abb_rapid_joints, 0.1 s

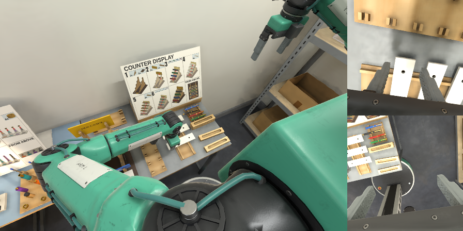R joints 73 53 -53 128 -83 115 -107, 437 -245 1254, 0 0 -100, 0 -100 0, 110. L joints 50 37 -95 109 49 -75 -8, 409 133 834, 0 0 -100, 100 5 0, 52. Torso joints 806. Base. Camera 120 272 1580, 49 -25 -83, -39 -92 5
T_ROB_R: MoveAbsJ [73.5,52.8,-52.6,127.8,-83.0,115.0,-106.8], vmax, fine, tool0;
T_ROB_R: g_MoveTo 110.0;
T_ROB_L: MoveAbsJ [50.5,37.3,-95.3,109.0,49.3,-74.6,-7.9], vmax, fine, tool0;
T_ROB_L: g_MoveTo 52.4;
Set_torso [805.8];
Set_base [0.0,0.0,0.0];

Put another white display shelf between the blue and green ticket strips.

T_ROB_L: MoveAbsJ [49.6,36.7,-95.6,107.3,48.5,-73.5,-8.3], vmax, fine, tool0;
Set_base [0.1,0.0,0.0];
